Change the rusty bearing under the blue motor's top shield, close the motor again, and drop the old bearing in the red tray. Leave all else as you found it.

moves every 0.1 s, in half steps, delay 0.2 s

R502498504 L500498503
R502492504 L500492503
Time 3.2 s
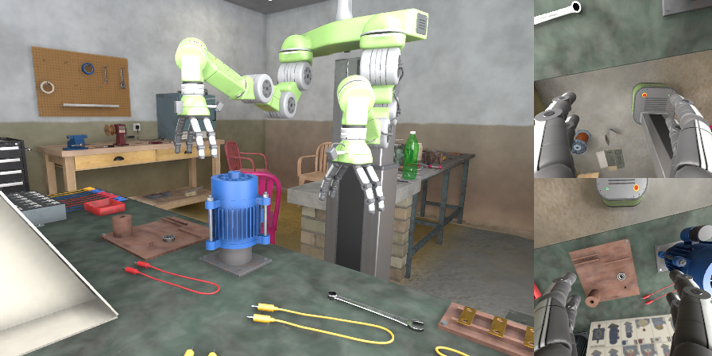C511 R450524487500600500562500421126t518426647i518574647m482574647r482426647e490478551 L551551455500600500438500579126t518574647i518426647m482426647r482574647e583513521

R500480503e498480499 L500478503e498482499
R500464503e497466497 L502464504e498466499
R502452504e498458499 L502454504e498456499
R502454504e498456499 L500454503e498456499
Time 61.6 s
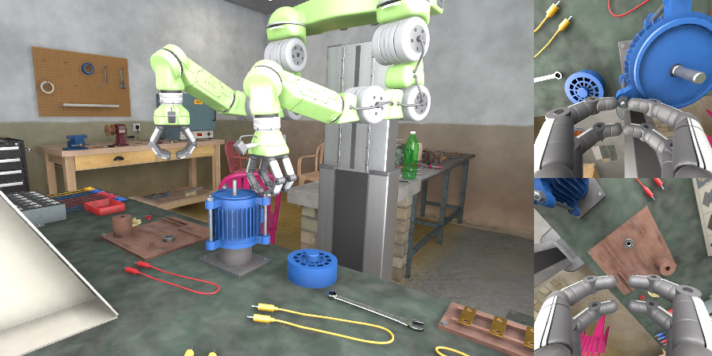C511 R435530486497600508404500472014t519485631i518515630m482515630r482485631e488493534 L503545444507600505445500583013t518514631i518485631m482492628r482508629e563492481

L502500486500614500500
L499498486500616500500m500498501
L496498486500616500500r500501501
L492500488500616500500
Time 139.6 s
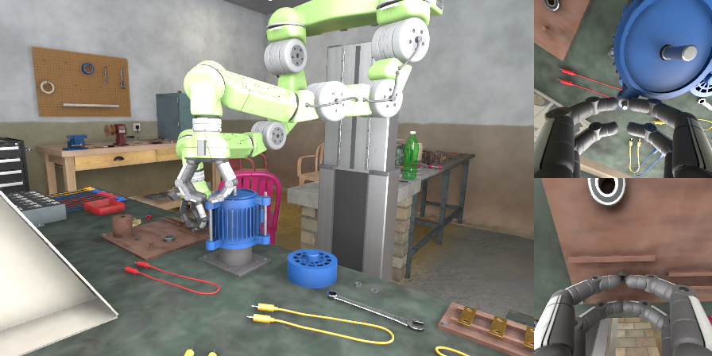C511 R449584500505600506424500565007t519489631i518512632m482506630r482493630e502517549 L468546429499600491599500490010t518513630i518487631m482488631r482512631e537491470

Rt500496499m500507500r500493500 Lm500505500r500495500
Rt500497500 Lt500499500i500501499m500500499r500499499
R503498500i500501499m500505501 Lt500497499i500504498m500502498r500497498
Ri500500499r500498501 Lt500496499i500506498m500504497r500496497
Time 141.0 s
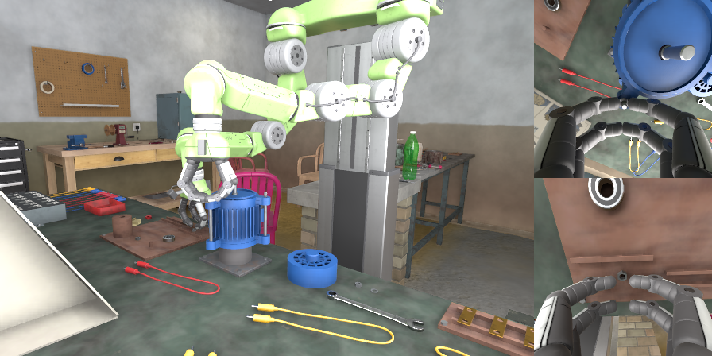C511 R449582500506600506426500567016t518484631i518516631m482515631r482484631e502516549 L468545429499600491599500490008t518513631i518489631m482494629r482506630e537491470

R500412497500498500500 L510448498500498500500
R499404492501492498500 L522430496500492500500
R503400484501486498500 L556444488500486500500
R511400478501484498500 L592476479500480500500
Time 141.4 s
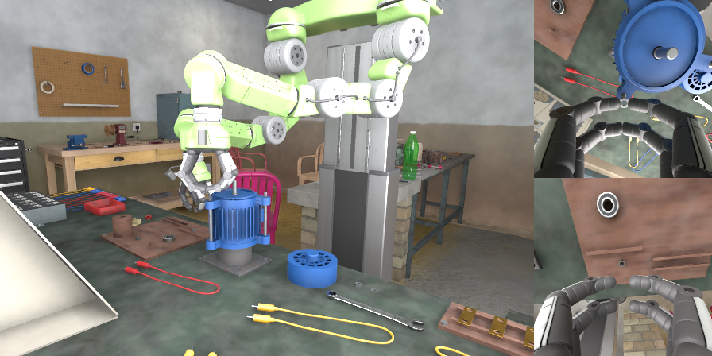C511 R449568500505600505428500570016t518484631i518516631m482515631r482484631e502511549 L469539428499600491600500491008t518513631i518489631m482494629r482506630e537488470

R521402470503484500500 L610492474501478498500
R530408462502482501500 L614498472501478498500e567526502
R540424450500480500500 L613500471501478498500
R551440441500480500500e498470466 L611502472501478498500
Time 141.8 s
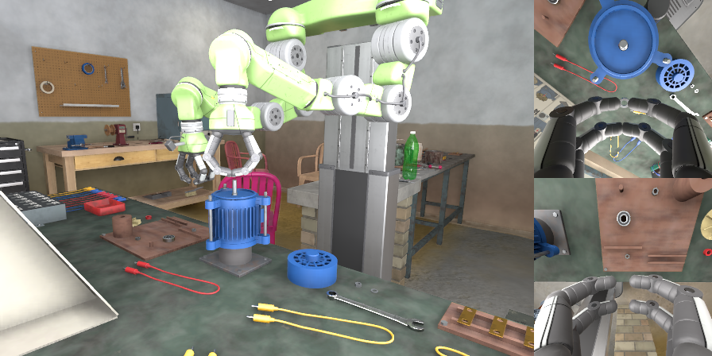C511 R450546495505600507421500562016t518484631i518516631m482515631r482484631e500499545 L485531424500600491600500504008t518513631i518489631m482494629r482506630e548488471

R561458436500482500500e502486462 L610504474501478498500
R568476432498482499500e506486463 L610506474501478498500e533506505
R570494431500482497500 L610510474500476497500e553516512
R568510434500484500500 L612516475498476499500e553522515
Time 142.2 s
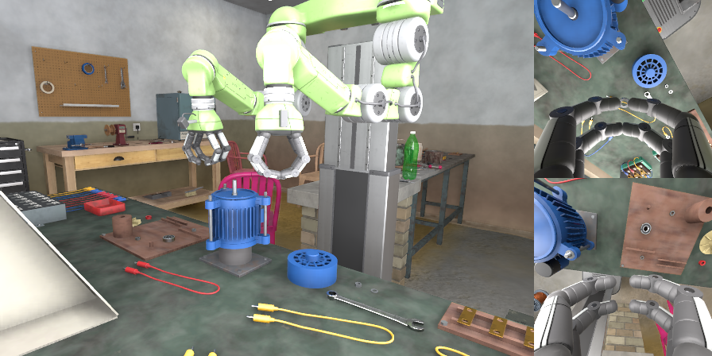C511 R461533483503600508413499549016t518484631i518516631m482515631r482484631e500491539 L509531418501600492598501520008t518513631i518489631m482494629r482506630e563492473

R547538458500488500500e506510478 L610520477500476500500e548526512
R522560484498490499500e504502495 L608526477501474498500e539526510
R505558497496484499500 L602534477500472497500
R499546502497478500500 L595546479500472497500
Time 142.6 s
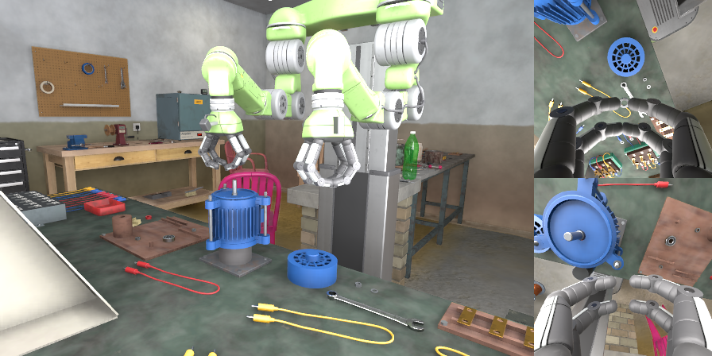C511 R474536469503600510408499539016t518484631i518516631m482515631r482484631e503491532 L532534412502600492593501537008t518513631i518489631m482494629r482506630e574497476

R498528506497484500500 L588560481498470499500
R499512504e500524500 L580572482498470499500e515520507
R500504503 L566584486498472499500
L550594491498472499500
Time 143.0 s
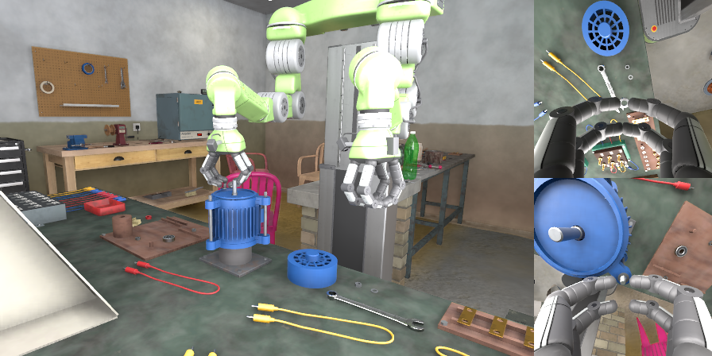C511 R475546469502600509404500527016t518484631i518516631m482515631r482484631e503494533 L553544407504600493583500556008t518513631i518489631m482494629r482506630e582503479

L532600494498474499500
Rt501499500 L517602496498478499500
L506598502
L500586503497496500500
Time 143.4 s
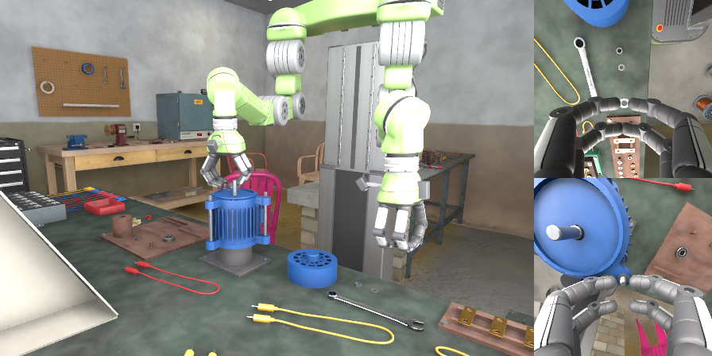C511 R475546469502600508404500527015t518485631i518516631m482515631r482484631e503496534 L565564404506600495569500572008t518513631i518489631m482494629r482506630e585509480

L499566502
L499546502
Ri500500501 L499526502
L499512504
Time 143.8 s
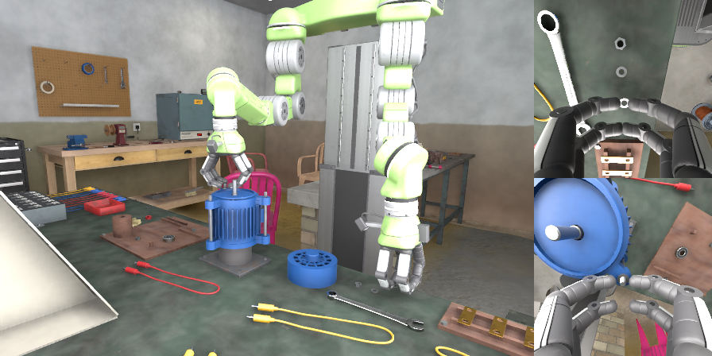C511 R474546469502600508404500527016t519484630i518516630m482515631r482484631e503496534 L566583404507600495565500576008t518513631i518489631m482494629r482506630e585515481

hold
Rt499500500
hold
hold
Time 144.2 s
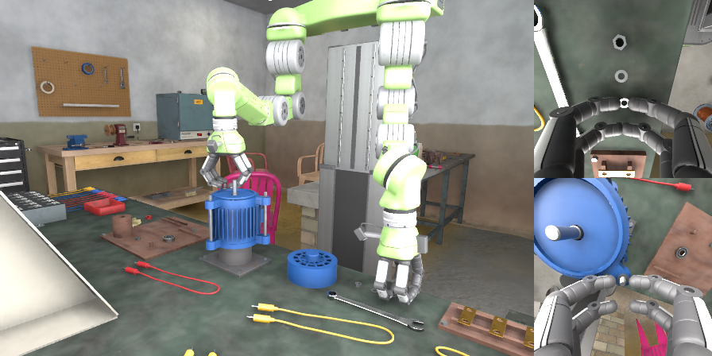C511 R474546469502600508404500527016t519484630i518516630m482515631r482484631e503496534 L566587404507600494565500576008t518513631i518489631m482494629r482506630e585516481

Rt500505500i500495500m500495500r500505500 Lt500498499i500503499m500502499r500498499
Lt500500499i500501500m500501500r500499500
Rm500495500r500505500 Lt500501500i500499500m500499500r500501500
Rt500500501m500495500r500505500 Lt500502500i500498500m500498500r500502500
Rt500498500i500501500m500495500r500505500 Lt500503501i500497500m500497500r500503500
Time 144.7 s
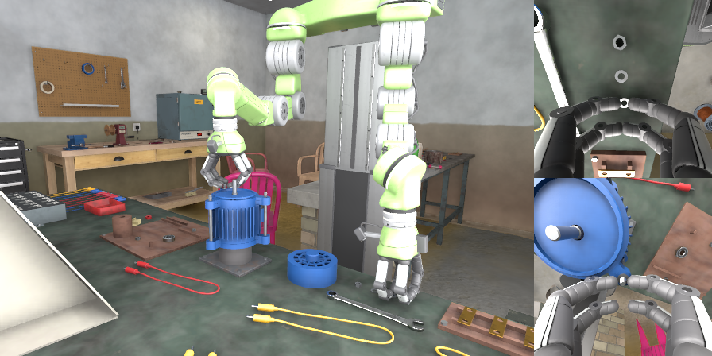C511 R475546469502600508404500527009t518488630i518512630m482512631r482487631e503496534 L566587404507600494565500576008t518513631i518489631m482493630r482506630e585516481

Rm500495500r500505500 Lt500504500i500496500m500493500r500508500
Rt500500499i500499500m500499499r500501499 Lt500501500m500493501
Rt500503499i500495498m500497497r500503497
Rt500504499i500494498m500496497r500504497
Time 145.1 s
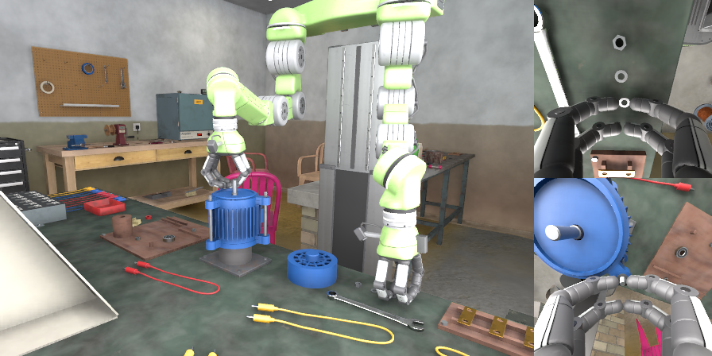C511 R474546469502600508404500527009t518487630i518512630m482507631r482493631e503496534 L565587404507600494565500576013t518516631i518487631m482490630r482510630e585516481

hold
Lm500499500
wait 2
R500500503 L499496502
R499496502501504498500 L499492502
R499492502501524498500 L502480501
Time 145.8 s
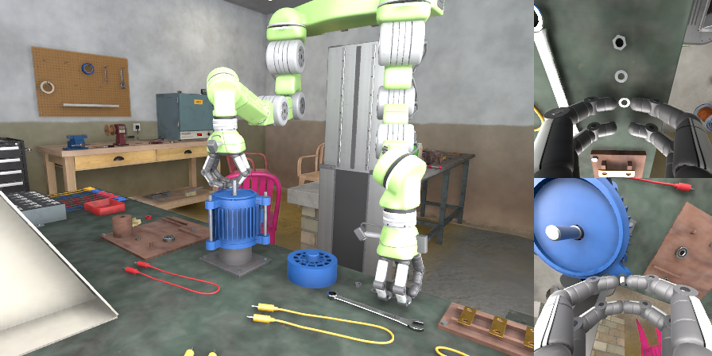C511 R475546469502600508404500527008t518488630i518512630m482506630r482494630e503496534 L566587404507600494565500576015t518516631i518485631m482484631r482515630e585516481

R500486503500540500500 L502466501
R500480503499536502500 L500444503
R497474503499524502500 L499426502
R493454508500518500500 L497412500502504501500e498488490
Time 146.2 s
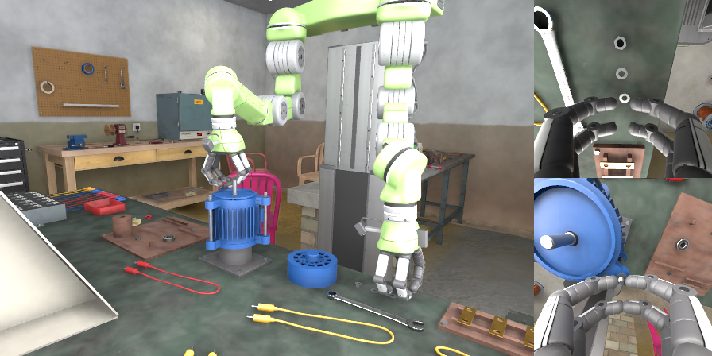C511 R475545469504600508409500541008t518487631i518511630m482506630r482494630e503496533 L566583404507600494565500576015t518516631i518485631m482484631r482515630e585515481

R486440517500516500500t500506496 L493404499503508500500
R463464542500516500500 L486402498503510500500
R441500571500518500500 L477400499502510501500
R429514584500518500500t500504497 L466402502502512501500
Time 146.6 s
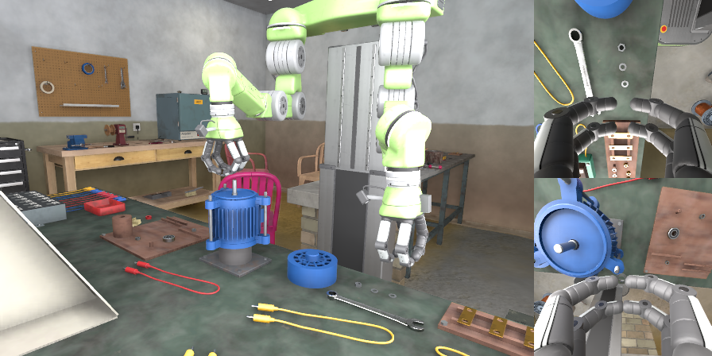C511 R473536470505600507417500555008t518487631i518511630m482506630r482494630e502491534 L565565404506600494567500574015t518516631i518485631m482484631r482515630e585511480

R427514587500516500500 L454408505502514501500
R428512586502514501500 L442418505503514500500
R428508586502512501500 L430430508504514501500e471458472
R428504583502512501500 L417444510503514503500e467470474
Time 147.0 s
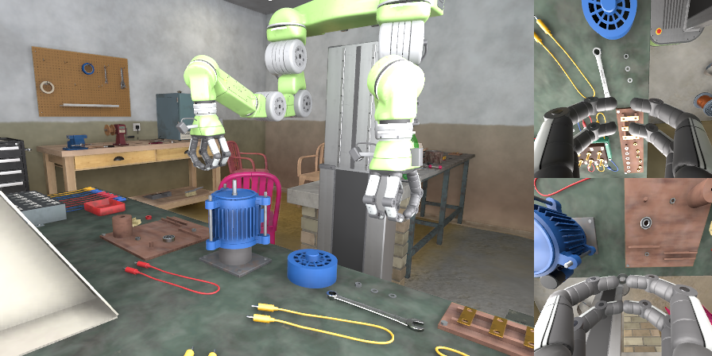C511 R459537486506600506425501566008t518488630i518512631m482506630r482494630e501493542 L558544403505600494574501567015t518516631i518485631m482484631r482515630e582502476

R428500583502510501500 L410458515502514501500e460476476
R431498583502508501500e477500514 L413474517502512501500e462480483
R431496583502508501500e473504513 L422484517502510501500
R431500583502506501500 L444492512502506501500
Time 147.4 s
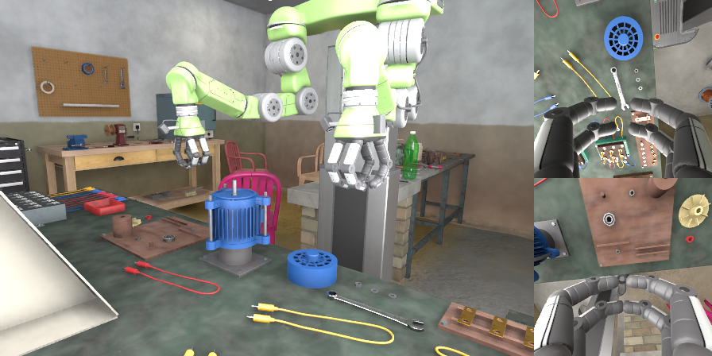C511 R443538504506600505431500572008t518488630i518512631m482506630r482494630e498493548 L540532406504600496581499559015t518516631i518485631m482484631r482515630e575494471

R431510583502504501500 L465494507500504503500
R433524580 L486498504
R436536577 L497500503
R441550571e465514512
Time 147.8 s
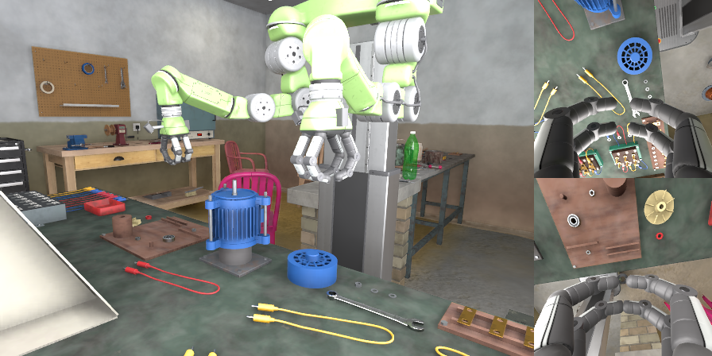C511 R428539522507600505434501575008t518488630i518512631m482506630r482494630e492494551 L527530408503600496584499555015t518516631i518485631m482484631r482515630e569491469

R445562566502498501500e467506514
R453576557502494501500e471512512
R461588545500492503500e475522510
R475598529500490503500
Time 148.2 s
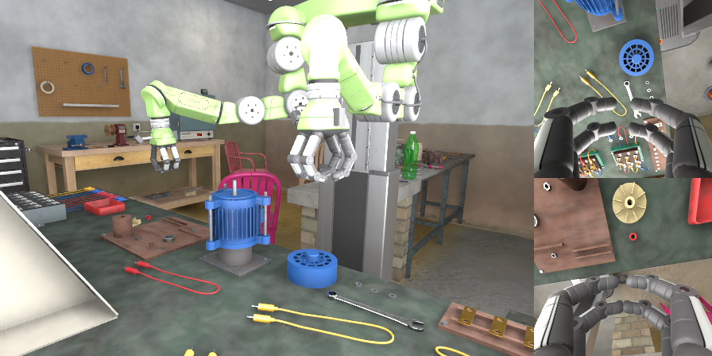C511 R414550538508600506434500575008t518488630i518512631m482506630r482494630e484496554 L526530408502600496584500554015t518516631i518485631m482484631r482515630e569491469

R487602515500488503500
R498596506500486503500
R502584501499484504500
R503556497497478503500
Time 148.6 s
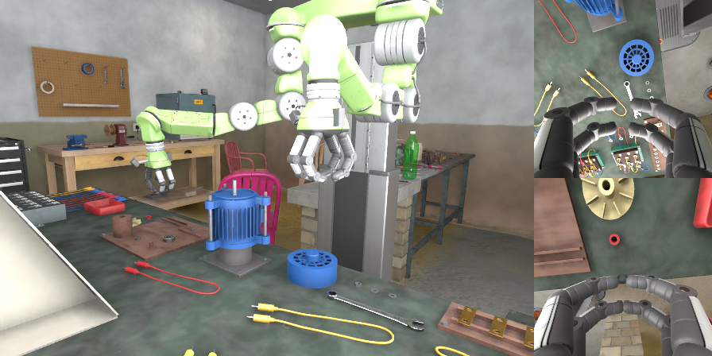C511 R408570546507599507429501570008t518488630i518512631m482506630r482494630e479502556 L526530408502600496584500554015t518516631i518485631m482484631r482515630e569491469

R503530497499470502500
R503518497500468503500e501500496
R504518498500468503500
R504514498500476500500
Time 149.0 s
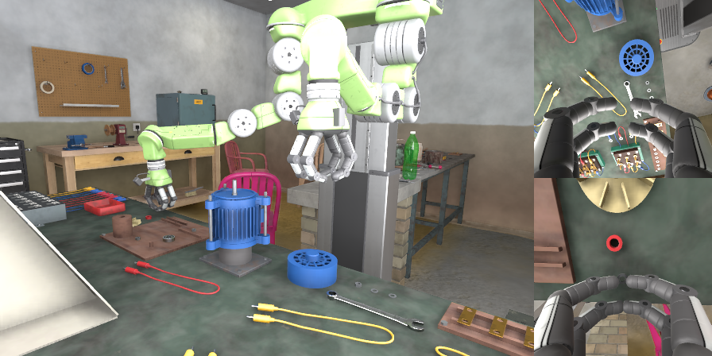C511 R407584546506600507418501558008t518488630i518512631m482506630r482494630e478507556 L526530408502600496584500554015t518516631i518485631m482484631r482515630e569491469

R503508500
R503504500
R502502501499500502500
hold
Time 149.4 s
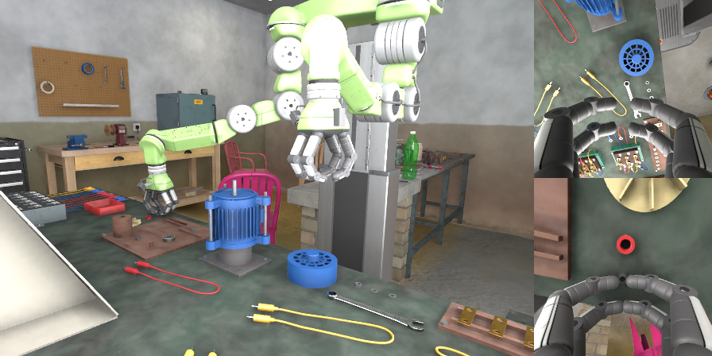C511 R408587546504600508410500543008t518488630i518512631m482506630r482494630e478503555 L526530408502600496584500554015t518516631i518485631m482484631r482515630e569491469

hold
R503498500
hold
hold
R503498500 L504500498
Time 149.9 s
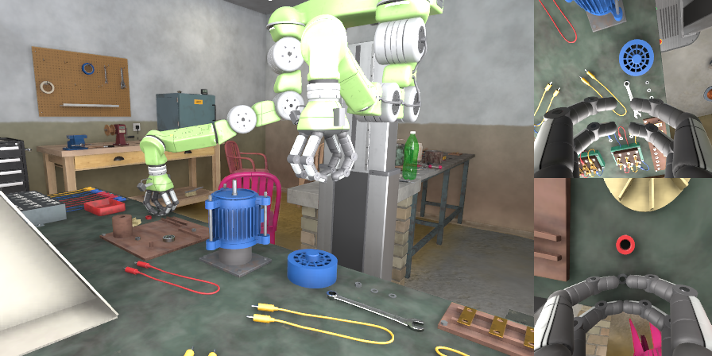C511 R407587546504600508410500543008t518488630i518512631m482506630r482494630e478503555 L526530408502600496584500554015t518516631i518485631m482484631r482515630e569491469

hold
R503498500 L504498501
hold
hold
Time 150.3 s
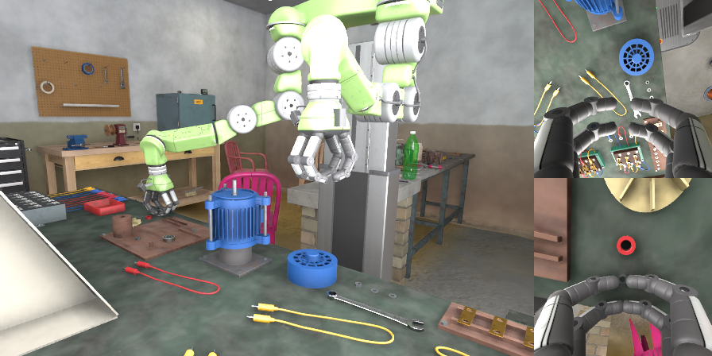C511 R408587545504600508410500543008t518488630i518512631m482506630r482494630e478503555 L526530408502600496584500554015t518516631i518485631m482484631r482515630e569491469

Li500499500r500501501
Lt500508507i500492507m500492507r500509508
Lt500525515i500473516m500473516r500527516
Lt500546517i500457517m500457517r500543517
Lt500545510i500451509m500451509r500549509
Lt500533501i500464501m500464501r500536501
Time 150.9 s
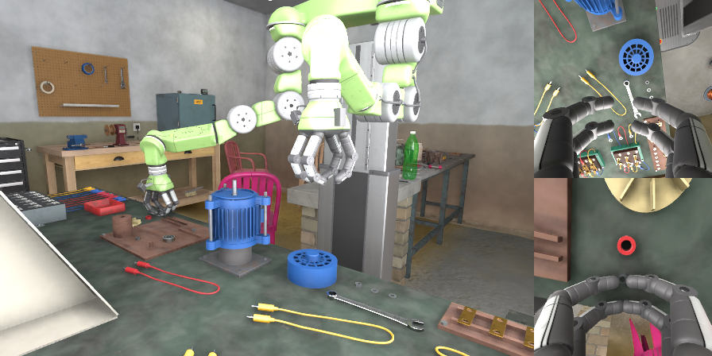C511 R408587545504600508410500543008t518488630i518512631m482506630r482494630e478503555 L526530408502600496584500554032t518524638i518476638m482476638r482524638e569491469

Lt500517497i500481497
hold
hold
Rt500502499i500496498m500498499r500503499 L496498507t500497500i500503500m500503500r500497500
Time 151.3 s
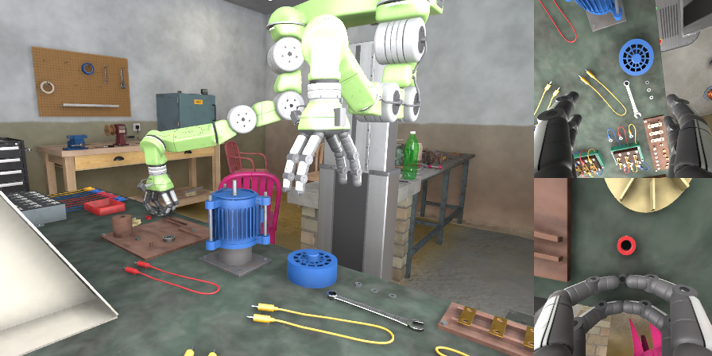C511 R408587545504600508410500543008t518488630i518512631m482506630r482494630e478503555 L526530408502600496584500554126t518571648i518428647m482428647r482572647e569491469

Rt500501500i500499500m500499500r500501500 L487496515500504500500t500493501i500505502m500505502r500495502
Rt500499500i500501500m500501500r500499500 L468496531502506501500t500490502i500509503m500509503r500491503
Rt500498500i500502500m500502500r500498500 L449496546502508501500t500501500i500499500m500500499r500500499
Rt500497500i500503500r500498500 L433496559502512501500t500500501i500504501m500503501r500497501
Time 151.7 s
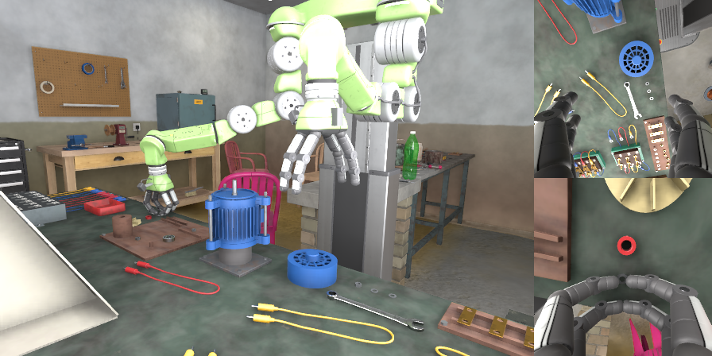C511 R408587545504600508410500543008t518488631i518512631m482506630r482493630e478503555 L525530409503600496585500553126t518571647i518429647m482429647r482571647e569491470

Rt500496500i500505500m500508500r500493500 L424498566502514501500t500504499i500497498m500496498r500504498
Rt500498500i500503500r500493500 L420498571503514503500t500499500i500501500m500499500r500501500
L420498574503514503500t500495500i500505501m500506501r500494501e464498514
Rm500503501 L420498571503514503500t500501499i500498499m500499499r500501499
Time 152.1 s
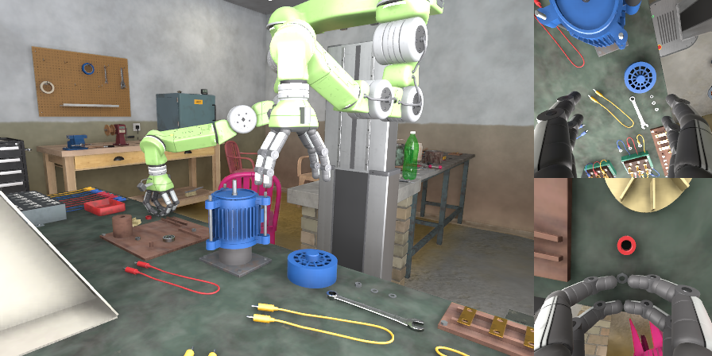C511 R408587545504600508410500543014t518485631i518515631m482509630r482491630e478503555 L511529421502600497589500546120t518569648i518432648m482431648r482568648e564489473

L421500569503514503500
Rr500499500e491480498 L421502569503514503500e476496506
L427512566503514503500m500498499e455502512
L451538545502510501500
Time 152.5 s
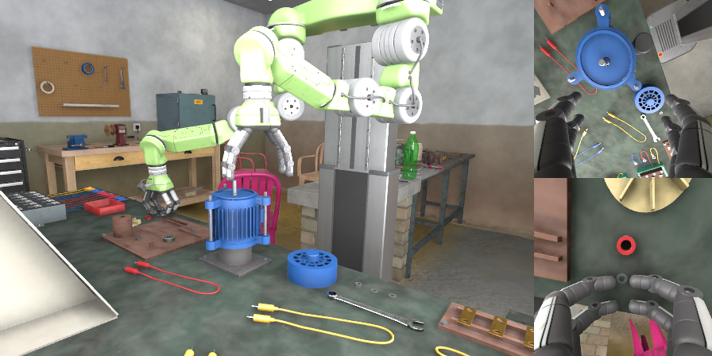C511 R408587545504600508410500543016t518484631i518516631m482515631r482485630e478504555 L492529437501600499593500537120t518569647i518432648m482432648r482568648e555488477

L479566521502506501500
L498562506
L506548500
L506528500
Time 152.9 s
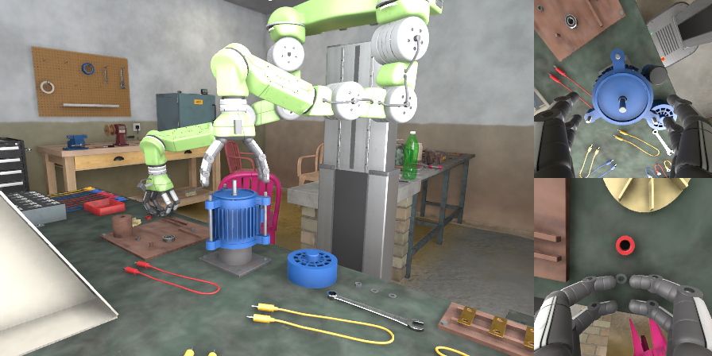C511 R407587546504600508410500543016t518484631i518516631m482515631r482485630e478502555 L481537447501600500596499529124t518570647i518430647m482430647r482570647e549491479

L503512500
L503504500
L503500500
hold
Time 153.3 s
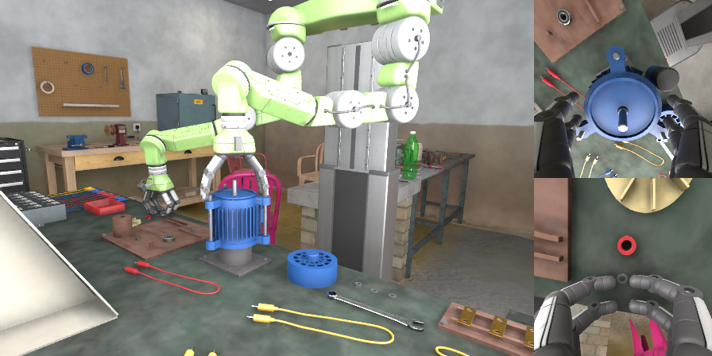C511 R408587545504600508410500543016t518484631i518516631m482515631r482484630e478502555 L481545447500600500596500529124t518570647i518430647m482430647r482570647e550495479

hold
hold
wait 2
Lt500496500i500502500m500502500r500498500
L504498501t500491500i500508500m500508500r500493500
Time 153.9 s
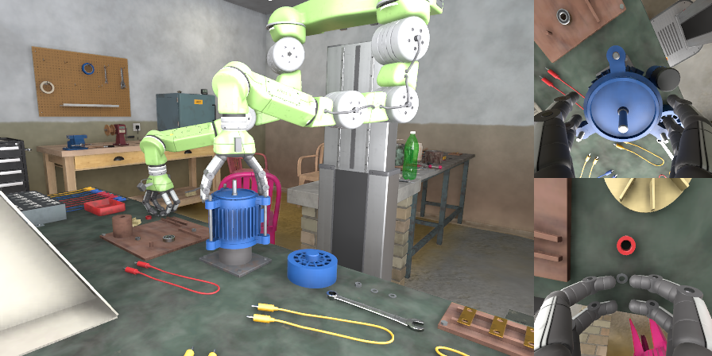C511 R408587545504600508410500543016t518484631i518516631m482515631r482484630e478502555 L481545447500600500596500529124t518570647i518430647m482430647r482570647e550496479

Lt500488500i500511500m500511500r500489500
Lt500490500i500511500m500511500r500489500
Lt500494500i500510500m500510500r500490500
Lt500502501i500499500m500499500r500501500
Lt500490502i500524501m500525501r500477501
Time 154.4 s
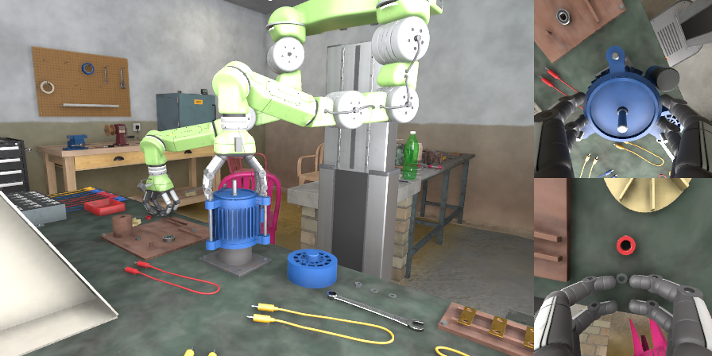C511 R408587545504600508410500543016t518484631i518516631m482515631r482484630e478502555 L481545447500600500596500529102t518559647i518440647m482440647r482560647e550496479

Lt500470501i500550495m500550495r500451495
Lt500456495i500568483m500568483r500432483
Lm500566483
Li500565483
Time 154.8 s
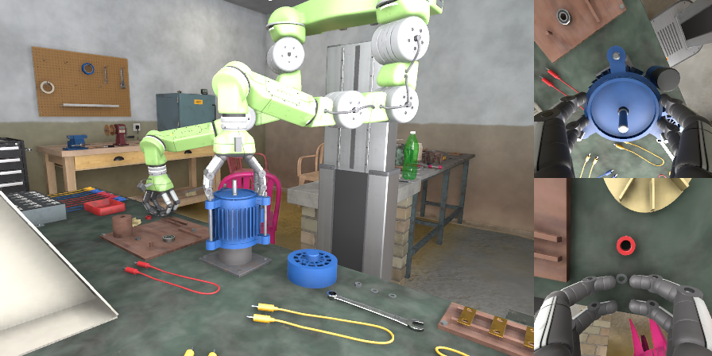C511 R407587545504600508410500543016t518484631i518516631m482515631r482484630e478502555 L481545447500600500596500529098t519557648i518444647m482443647r482558647e550496479

hold
Lt499458495
Lt499459495i500564484m500564484r500435484
Lt499461496i500561486m500561486r500438486
R503494500 Lt499462497i500560487m500560487r500439487
R503490500e496488499 L504496501t499463497i500558488m500559488r500440488e498502499
R503478500 L504490501t499464498m500558489r500441489
R503464500 L504482501i500557489
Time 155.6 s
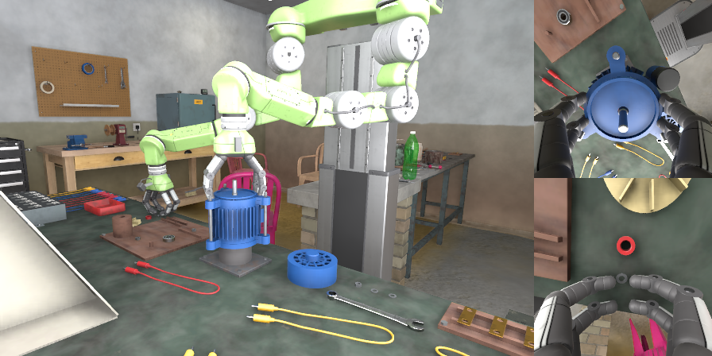C511 R407587545504600508410500543016t518484631i518516631m482515631r482484630e478502555 L481545447500600500596500529097t519557648i518443647m482443647r482558647e550496479

R506446500 L504472501m501557489
R506426500502502501500 L504460501
R506410500500512500500 L504448501t499463497i501558488m501558488r501440488
R507402498498522499500 L506432500
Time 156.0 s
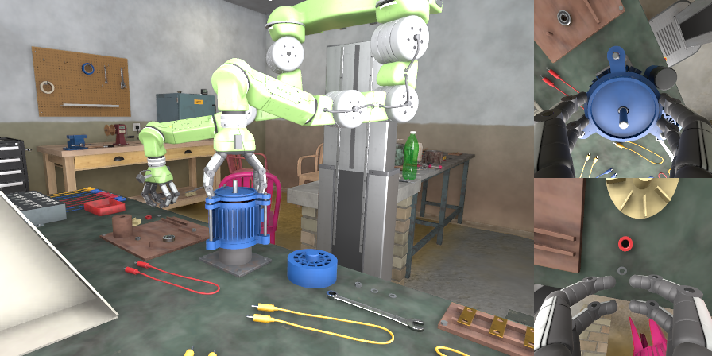C511 R407578545503600508410500544016t518484631i518516631m482515631r482484630e479496555 L481543447500600501596499529097t519557648i518444647m482443647r482558647e550495479

R510400488498532499500e505474497 L508438497e495474493
R515404473500538500500e508494494 L516446488e498474490
R520410456500542500500e508504488 L541466465e518478489
R527416444498546499500e505504485 L568480443
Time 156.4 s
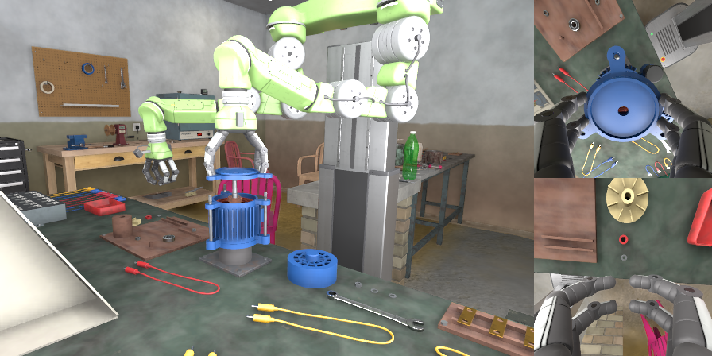C511 R409560544504600506417500556016t518484631i518516631m482515631r482484630e481488556 L482531447499600500596500529097t519557648i518444647m482443647r482558647e550489479

R535426435498546499500 L583492432
R540436426500546500500 L584492430
R541450419499544502500 L585494433
R542462415499542502500 L583498435i501558488m501558488r501439488
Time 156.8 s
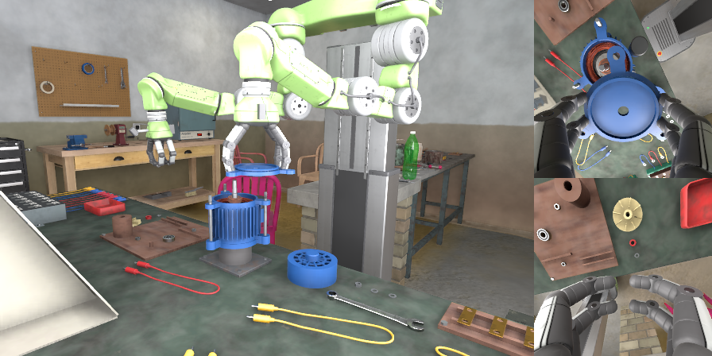C511 R414540530505600504443500582016t518484631i518516631m482515631r482484630e484488553 L496527434499600501596500529097t519557648i518444647m482443647r482558647e556487476

R544470413498540499500 L579498434i501558488m501558488r501439488
R545474412498540499500 L579498434i501558488m501558488r501439488
R545482412499538502500 L575502438i501558488m501558488r501439488
R543484411499536502500 L567504447i501558488m501558488r501439488
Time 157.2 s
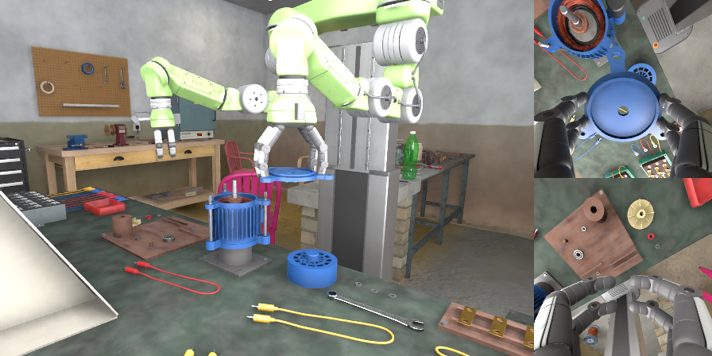C511 R424533511505600502472500596016t518484631i518516631m482515631r482484630e486487547 L513527419499600501596500529097t519557648i518444647m482443647r482558647e564488472

R542490418499532502500 L547504464i502558488m502558488r502439488
R538494429499526502500 L528504480i502558488m502558488r502439488
R528498450497520500500 Li502558488m502558488r502439488
R515498471498512499500 L504498501498500499500t498463497i502558488m502558488r502439488
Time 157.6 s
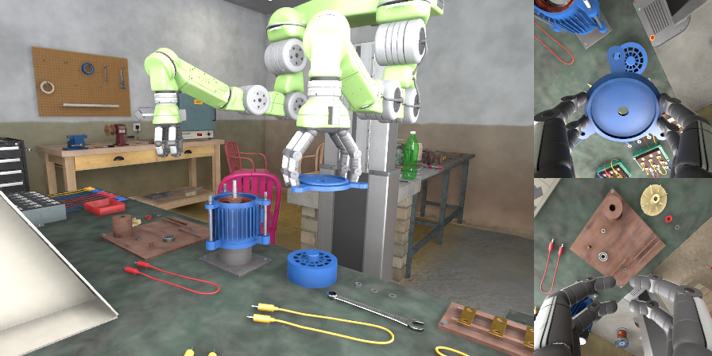C511 R433530492504600501497499600016t518484631i518516631m482515631r482484630e487488540 L526529408499600501596500529097t519557648i518444647m482443647r482558647e569490468

R506498490 Li502558488m502558488r502439488
R503498500 Li502558488m502558488r502439488
Li502558488m502559488r502439488
R503498503499500502500 Li502558488m502559488r502439488
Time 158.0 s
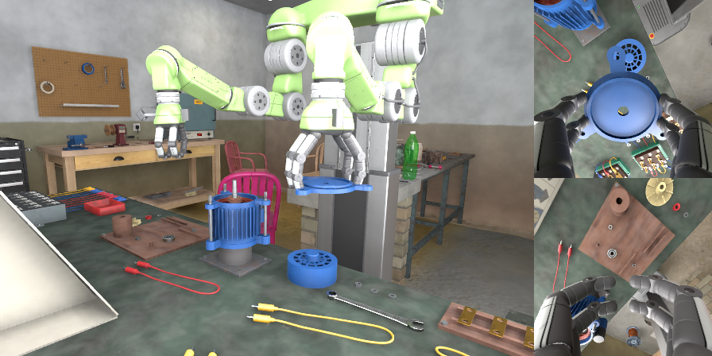C511 R435530486505600501505499600016t518484631i518516631m482515631r482484630e487489536 L527530408500600500596500529097t519557648i518444647m482443647r482558647e569490468

Li502558488m502559488r502439488
Li502558488m502559488r502439488
Li502558488m502559488r502439488
Li502558488m502559488r502439488
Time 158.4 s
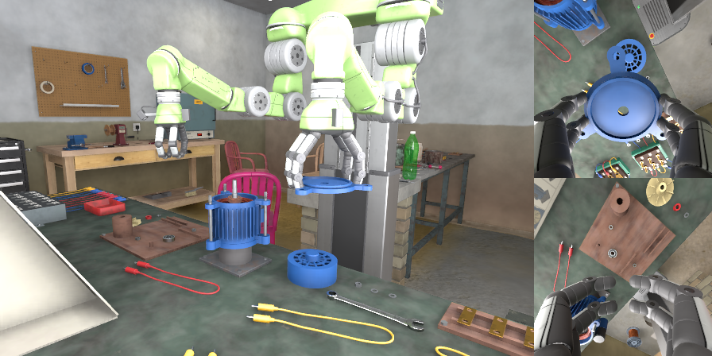C511 R436530486504600500505500600016t518484631i518516631m482515631r482484630e487489536 L527529408500600500596500529097t519557648i518444647m482443647r482558647e569490468

R499498504 L499494504i502558488m502559488r502439488
R499500507 Li502558488m502559488r502439488
Li502558488m502559488r502439488
Li502558488m502559488r502439488
Li502558488m502559488r502439488
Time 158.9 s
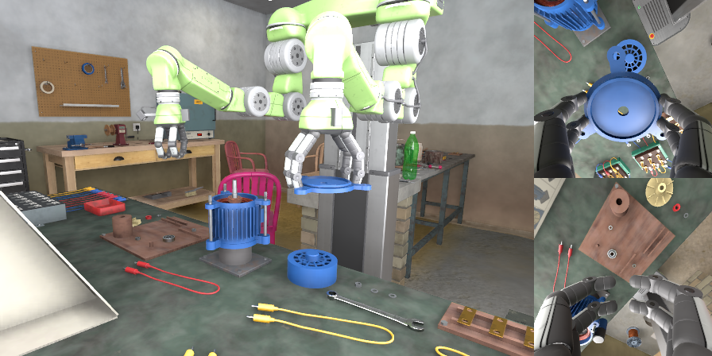C511 R435530486504600500505500600016t518484631i518516631m482515631r482484630e487489537 L526529408500600500596500529097t519557648i518444647m482443647r482558647e569490468

Li502558488m502559488r502439488
Rt500498502i500502502m500503502r500498503 Li502558488m502559488r502439488
Rt500486511i500514511m500515511r500486512 Li502558488m502559488r502439488
Rt500468517i500535517m500536517r500464518 Li502558488m502559488r502439488
Rt500452514i500548514m500548514r500452514 Li502558488m502559488r502439488
Rt500459506i500544505m500543505r500456505 Li502558488m502559488r502439488
Rt500472499i500528499m500528499r500472499 Li502558488m502559488r502439488
